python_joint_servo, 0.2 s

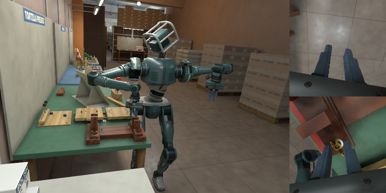R joints 65 66 -82 134 -108 86 80, 313 -235 879, 1 0 -100, -21 -98 0, 23. L joints 123 70 -111 121 -75 93 -132, 366 297 1043, -1 -1 -100, 2 100 -1, 23. Torso joints 393. Base. Camera 1473 -431 1387, -93 21 -29, 20 98 8
right.servo_j([1.141, 1.155, -1.428, 2.345, -1.880, 1.507, 1.396])
right.gripper.move(0.023)
left.servo_j([2.150, 1.219, -1.943, 2.111, -1.306, 1.623, -2.298])
left.gripper.move(0.023)
torso.move(0.393)
base.move(0.000, 0.000, 0.000)

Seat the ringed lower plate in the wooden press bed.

right.servo_j([1.219, 1.164, -1.430, 2.365, -1.807, 1.538, 1.404])
left.servo_j([2.149, 1.219, -1.944, 2.112, -1.307, 1.621, -2.297])
